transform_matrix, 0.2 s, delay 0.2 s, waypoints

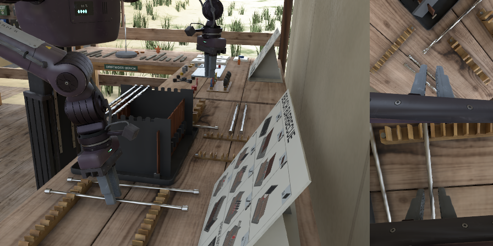R 482 -273 32, 21 10 -97, 41 -91 0, 22. L 384 278 202, 0 0 -100, -90 43 0, 14. Base. Camera 1006 -745 457, -54 77 -34, 81 58 2
right matrix: 0.886 0.413 0.211 0.482 0.401 -0.911 0.099 -0.273 0.233 -0.002 -0.972 0.032; gripper: 0.022
left matrix: -0.433 -0.901 0.000 0.384 -0.901 0.433 -0.001 0.278 0.001 -0.001 -1.000 0.202; gripper: 0.014
base: 0.000 0.000 0.000

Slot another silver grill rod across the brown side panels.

right matrix: 0.885 0.413 0.217 0.482 0.400 -0.911 0.100 -0.273 0.239 -0.001 -0.971 0.026; gripper: 0.000
left matrix: -0.440 -0.898 -0.002 0.383 -0.898 0.440 -0.001 0.278 0.002 0.001 -1.000 0.202
